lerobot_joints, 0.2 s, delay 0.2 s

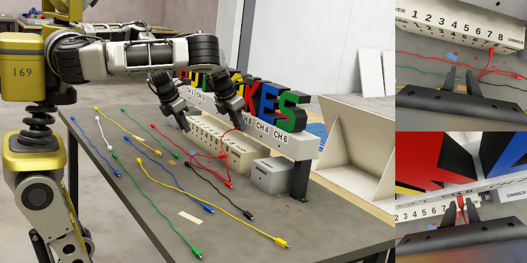R joints 101 26 -114 88 -108 55 -114, 587 -103 152, 50 5 -86, 10 -100 0, 24. L joints 95 15 -111 110 -123 78 -71, 443 18 114, 50 5 -86, 9 -100 0, 24. Torso joints 441. Base. Camera -99 -1275 557, 40 87 -31, 92 -39 8
{"right_j1.pos": 101.3, "right_j2.pos": 25.8, "right_j3.pos": -114.4, "right_j4.pos": 88.1, "right_j5.pos": -107.7, "right_j6.pos": 55.3, "right_j7.pos": -113.9, "right_grip.pos": 22, "left_j1.pos": 94.9, "left_j2.pos": 14.8, "left_j3.pos": -110.7, "left_j4.pos": 110.1, "left_j5.pos": -122.6, "left_j6.pos": 77.8, "left_j7.pos": -71.3, "left_grip.pos": 22, "t1.pos": 441.4, "forward.pos": 0.0, "left.pos": 0.0, "turn_left.pos": 0.0}

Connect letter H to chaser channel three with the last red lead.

{"right_j1.pos": 102.1, "right_j2.pos": 26.3, "right_j3.pos": -114.2, "right_j4.pos": 89.3, "right_j5.pos": -107.6, "right_j6.pos": 56.1, "right_j7.pos": -113.3, "right_grip.pos": 22, "left_j1.pos": 94.9, "left_j2.pos": 15.4, "left_j3.pos": -110.7, "left_j4.pos": 110.5, "left_j5.pos": -122.6, "left_j6.pos": 78.5, "left_j7.pos": -70.0, "left_grip.pos": 20, "t1.pos": 441.4, "forward.pos": 0.1, "left.pos": 0.0, "turn_left.pos": 0.0}
